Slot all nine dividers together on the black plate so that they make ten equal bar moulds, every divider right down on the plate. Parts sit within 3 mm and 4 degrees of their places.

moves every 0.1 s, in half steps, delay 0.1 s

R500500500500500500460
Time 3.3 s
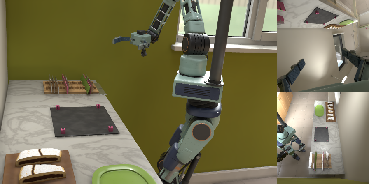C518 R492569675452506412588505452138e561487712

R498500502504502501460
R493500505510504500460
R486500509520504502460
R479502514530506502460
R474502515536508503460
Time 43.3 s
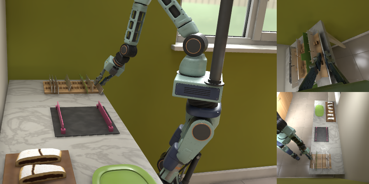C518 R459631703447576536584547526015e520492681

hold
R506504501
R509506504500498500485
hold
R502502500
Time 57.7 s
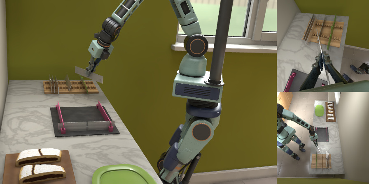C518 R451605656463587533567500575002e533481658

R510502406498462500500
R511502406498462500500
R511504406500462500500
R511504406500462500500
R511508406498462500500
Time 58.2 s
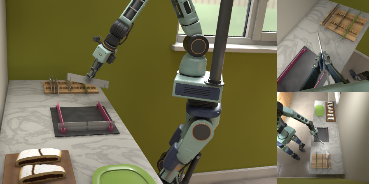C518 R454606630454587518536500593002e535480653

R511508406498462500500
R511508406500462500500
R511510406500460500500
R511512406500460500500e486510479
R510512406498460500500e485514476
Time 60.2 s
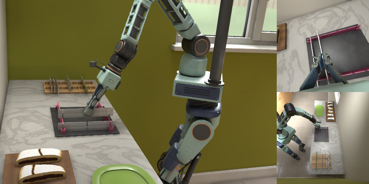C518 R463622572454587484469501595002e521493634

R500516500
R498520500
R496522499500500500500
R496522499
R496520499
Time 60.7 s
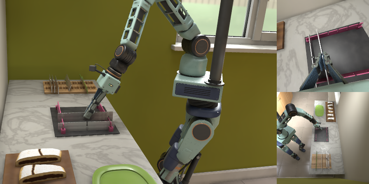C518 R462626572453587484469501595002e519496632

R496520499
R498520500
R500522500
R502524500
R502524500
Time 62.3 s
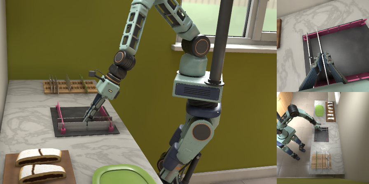C518 R462631572453587484469500595010e517499630

R502454500
R499444506
R489442532500502500500
R479446563500508500500
R470458586500518500500
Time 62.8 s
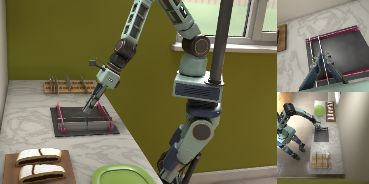C518 R461619574453587485470500595010e522492636

R468472595500528500500
R468484595500534500500
R469488591500536500500
R469490590502538500500
R469492588502538500500
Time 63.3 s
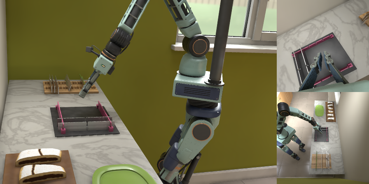C518 R453611599450587496494501600010e527485646

R469492588500538500500
R469494590500538500500
R469494591502540500500
R471496588502538500500
R471498588500538502500e490506508
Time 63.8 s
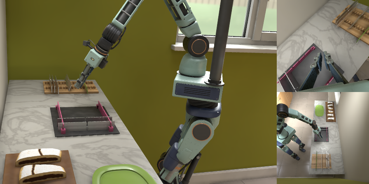C518 R444609623453587515530500595010e526485651

R471498590500538502500
R469498588502538500500
R469500590502538500500
R471502590502538500500
R471502590502538502500
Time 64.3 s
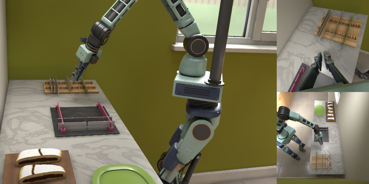C518 R436609647460586531562500579010e522488655

R471502588502538502500
R471502590500538500500
R471504590500538500500
R469506590502536502500
R469510591502534502500e464538517
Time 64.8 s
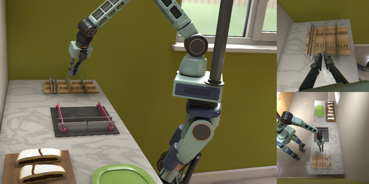C518 R428610672474586543586500552010e513495660

R468512595502530500500e464540523
R469516590500520500500e470538528
R473520578500510500500
R483520554
R490518529502500502500
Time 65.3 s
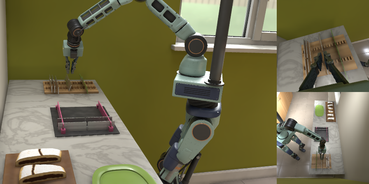C518 R420614695485586548595499531010e505505668

R496510509
hold
hold
hold
R496520501
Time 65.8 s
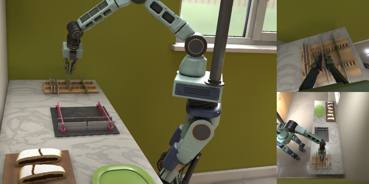C518 R419616699484586549595500530010e503507669

R495538503
R498538502
R500526500
R498516498
R494510499
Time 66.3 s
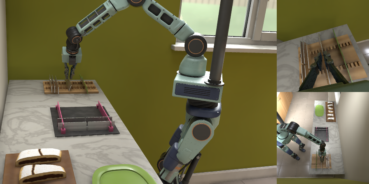C518 R418623700484586549595500530010e501511669

R488508498
R487510495
R491518496
R496522497
R498520500
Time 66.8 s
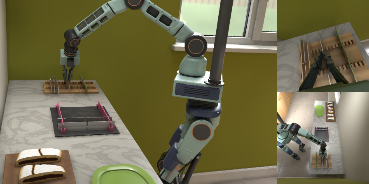C518 R416627699484586549595500530010e498515669

R498514500
hold
R502502500
R502500500500500500490
hold
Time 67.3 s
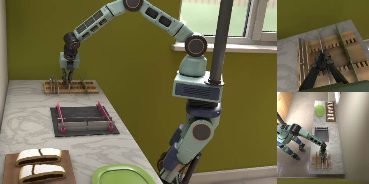C518 R416630699484586549595500531010e497517669

hold
hold
R500498500
R500484500
R500468500
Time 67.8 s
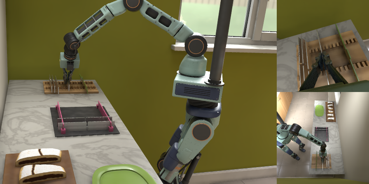C518 R416630699484586549595500531002e497517669

R500450500
R503440495
R510432471
R522436445500496498500e530452472
R529450420500484498500
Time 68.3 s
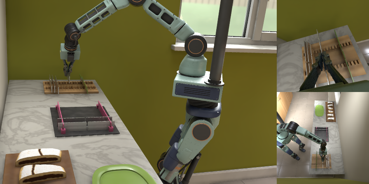C518 R417617697484586549595501531002e502509669

R534466407500474500500
R533480411500468500500
R532486417500464498500
R529490418500462498500
R529492420500462500500
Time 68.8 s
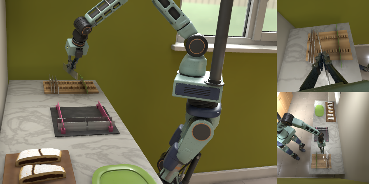C518 R425608674472585544585500553002e513495661

R529494420500462500500
R529496418498462500500
R529498418498462498500
R529500418500462498500
R529500418500462500500
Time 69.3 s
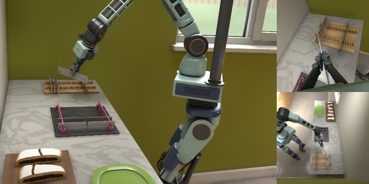C518 R433606652459586531561500580002e522487657

R529502418500464500500e525486481
R529504418500464500500e520488482
R529504418500462498500e517490487
R529504420500462498500
R529506418498462500500
